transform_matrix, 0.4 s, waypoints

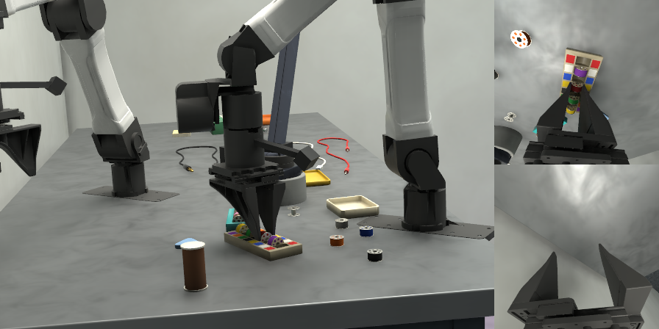R 388 -220 921, 0 0 -100, -2 100 0, 75. L 255 141 826, 0 -1 -100, 91 -41 0, 20. Camera 1172 770 1137, -80 -57 -19, -57 82 -6
right matrix: -1.000 -0.021 0.003 0.388 -0.021 1.000 0.004 -0.220 -0.003 0.004 -1.000 0.921; gripper: 0.075
left matrix: 0.407 0.913 0.002 0.255 0.913 -0.407 -0.008 0.141 -0.007 0.005 -1.000 0.826; gripper: 0.020

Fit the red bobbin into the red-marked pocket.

left matrix: 0.410 0.912 -0.005 0.256 0.912 -0.410 -0.001 0.141 -0.003 -0.005 -1.000 0.834; gripper: 0.016
